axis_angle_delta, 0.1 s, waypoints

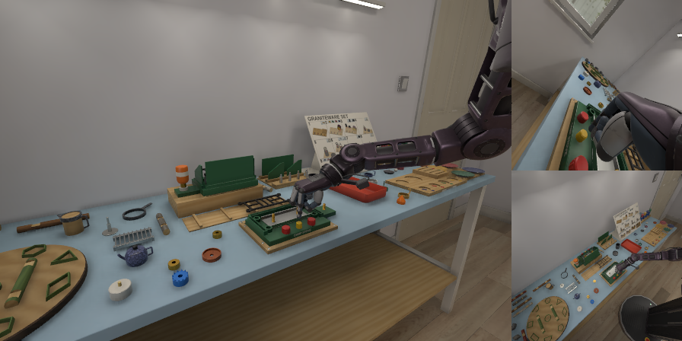R 412 -148 59, 21 24 -95, 62 72 32, 0, tips 18 38 68, 14 41 105, 5 37 62, -9 34 56, -19 32 50. Base. Camera 175 391 355, 55 -79 -29, -82 -57 -1

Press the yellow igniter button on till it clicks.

position: 0.0 -0.1 -1.9; thumb: 0.0 0.0 0.0; index: -0.1 0.0 0.0; middle: 0.0 0.0 0.0; ring: 0.0 0.0 0.0; little: 0.0 0.0 0.0
base: 0.0 0.0 0.0
